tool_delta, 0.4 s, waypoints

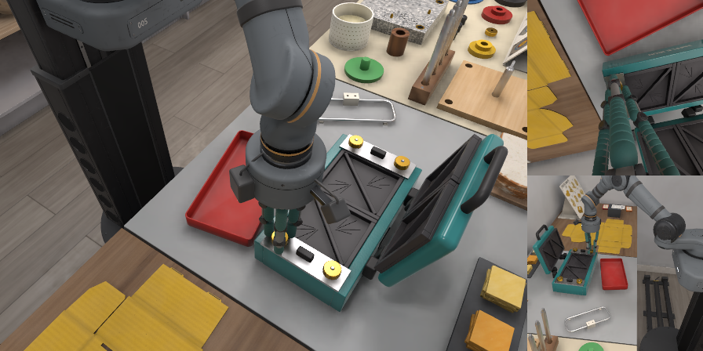R 30 559 346, 0 100 0, 8 0 100, 25. Base. Camera 647, 1 77 64, 100 -1 0

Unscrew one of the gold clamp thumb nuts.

R499500500500500451490
